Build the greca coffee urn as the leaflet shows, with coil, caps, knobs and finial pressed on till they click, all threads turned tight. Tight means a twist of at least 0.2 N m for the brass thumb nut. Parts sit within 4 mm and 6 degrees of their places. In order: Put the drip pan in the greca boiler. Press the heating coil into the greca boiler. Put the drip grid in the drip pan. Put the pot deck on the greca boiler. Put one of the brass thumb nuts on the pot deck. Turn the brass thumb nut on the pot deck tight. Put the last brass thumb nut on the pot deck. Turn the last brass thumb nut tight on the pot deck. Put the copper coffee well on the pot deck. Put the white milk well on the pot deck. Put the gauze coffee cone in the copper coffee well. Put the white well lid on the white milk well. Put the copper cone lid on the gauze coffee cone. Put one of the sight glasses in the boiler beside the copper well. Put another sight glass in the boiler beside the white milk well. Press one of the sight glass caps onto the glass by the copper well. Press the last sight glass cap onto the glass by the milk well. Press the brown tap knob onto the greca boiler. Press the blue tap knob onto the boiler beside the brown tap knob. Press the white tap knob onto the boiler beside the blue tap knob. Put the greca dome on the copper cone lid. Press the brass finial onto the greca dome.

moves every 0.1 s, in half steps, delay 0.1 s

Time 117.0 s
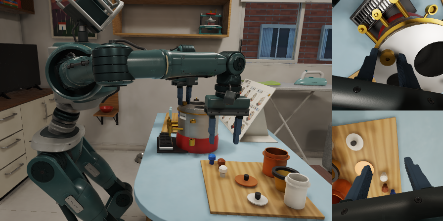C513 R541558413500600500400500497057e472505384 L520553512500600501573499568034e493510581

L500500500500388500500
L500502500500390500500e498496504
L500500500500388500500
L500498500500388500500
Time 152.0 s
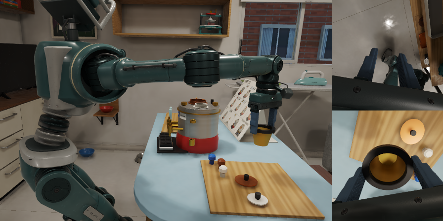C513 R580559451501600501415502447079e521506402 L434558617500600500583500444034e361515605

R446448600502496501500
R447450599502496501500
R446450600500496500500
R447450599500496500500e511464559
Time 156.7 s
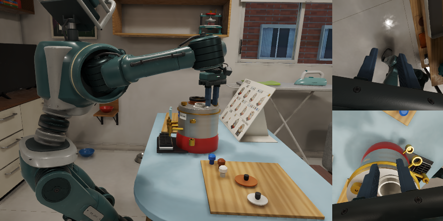C513 R546550489500600502421501439031e526498418 L434558617500600500583500444034e361515605

R528532385
R528532385
R528532385
R528532385
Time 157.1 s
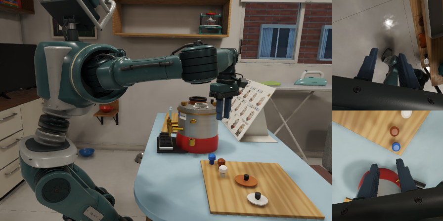C513 R552557464500600502421501439031e519504399 L434558617500600500583500444034e361515605

R528532385
R529532387
R527534386498500499500
R528536385
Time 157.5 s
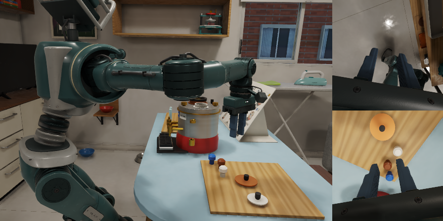C513 R559564439500600502421502439031e509512384 L434558617500600500583500444034e361515605

R528540389
R525552396
R520572414
R515586434
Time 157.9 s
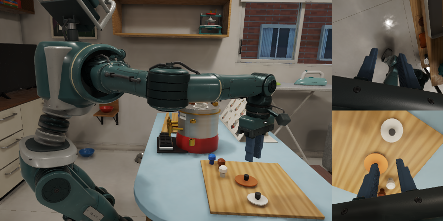C513 R565575416501600502421502439031e501516377 L434558617500600500583500444034e361515605

R510578458
R504558478
R502528492498500499500
R501508498
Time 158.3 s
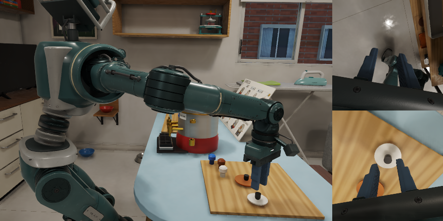C513 R567590408501600502421502439031e500517376 L434558617500600500583500444034e361515605

hold
hold
R499516502
R499532502
R500538500
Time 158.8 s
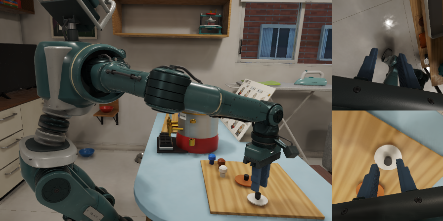C513 R567591408501600501421502439031e500517376 L434558617500600500583500444034e361515605

R502532501
R500518500
hold
R500500500
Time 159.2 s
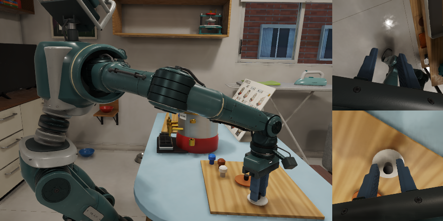C513 R567597408501600501421502439031e502517378 L434558617500600500583500444034e361515605

R500500500500500500481
hold
hold
hold
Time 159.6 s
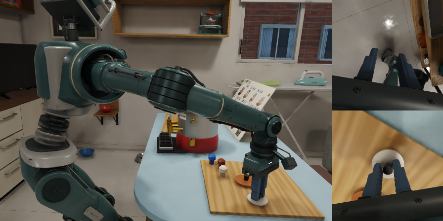C513 R567598408501600501421502439016e502517378 L434558617500600500583500444034e361515605

hold
hold
R498474508
R494448521
R484440555
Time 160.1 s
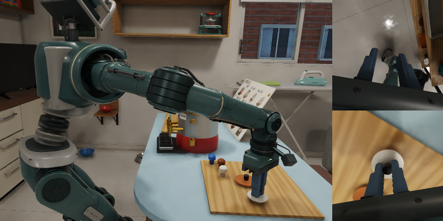C513 R567594409501600502421502439015e502517377 L434558617500600500583500444034e361515605

R476442589
R472442607
R470440610
R469442607
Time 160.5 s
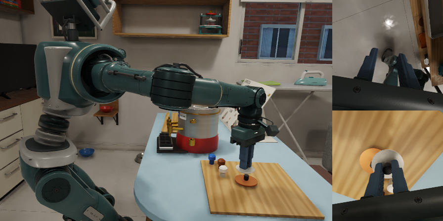C513 R561581428501600501421501439015e503516379 L434558617500600500583500444034e361515605

R469442607
R468442609e540480545
R467442607e543470553
R468440609
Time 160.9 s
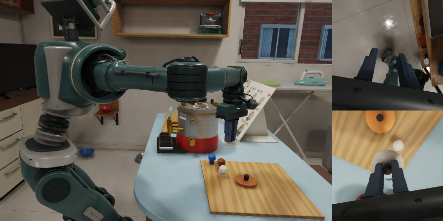C513 R554568452500600501421501439015e511513387 L434558617500600500583500444034e361515605

R469442607
R469442607
R468442609
R468442609
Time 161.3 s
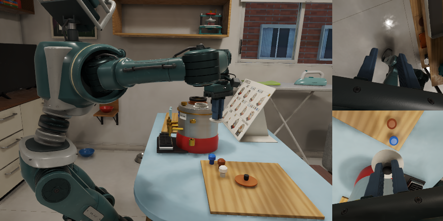C513 R547555475500600500421500439015e521506401 L434558617500600500583500444034e361515605

R469440607
R471442604e517458591
R471450599e511462590
R477482573e506480565
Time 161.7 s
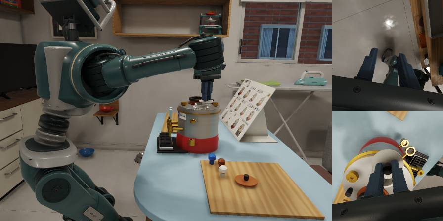C513 R539543498500600500421500439015e527498421 L434558617500600500583500444034e361515605

R488514543
R496520518
hold
hold
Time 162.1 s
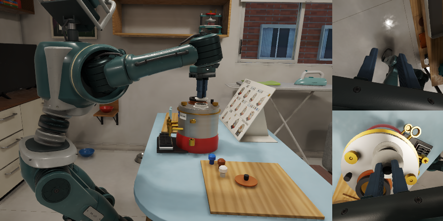C513 R537544506500600500421500439015e528496432 L434558617500600500583500444034e361515605

hold
R501510498
R501522498
R500522500
R500514500
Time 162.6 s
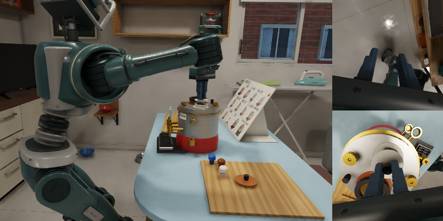C513 R537546506500600501421500439015e528497431 L434558617500600500583500444034e361515605

R500510500
R500510500
R500506500
R500502500500500500510
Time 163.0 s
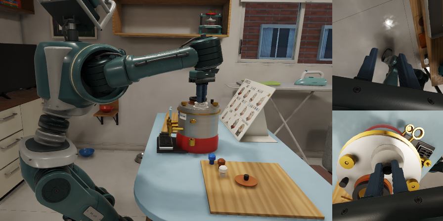C513 R537549506500600500421500439015e528498431 L434558617500600500583500444034e361515605

hold
hold
hold
hold
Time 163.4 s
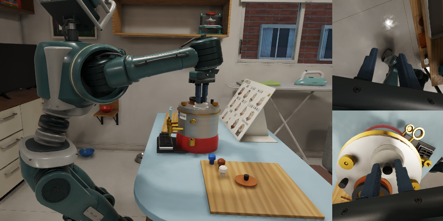C513 R537549506500600500421500439025e528498431 L434558617500600500583500444034e361515605

hold
R503472495
R509454482502500501505
R522486446
R536536410
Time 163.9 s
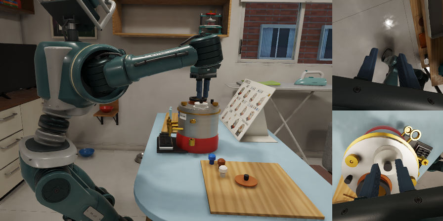C513 R538543503500600501421501439030e528497430 L434558617500600500583500444034e361515605

R543562396
R542566393e479534412
R540564397e474530418
R541566395e470530425
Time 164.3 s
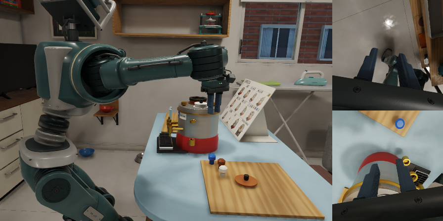C513 R547556481500600502421501439030e525504411 L434558617500600500583500444034e361515605

R544568394
R543566396
R541564395
R541564395
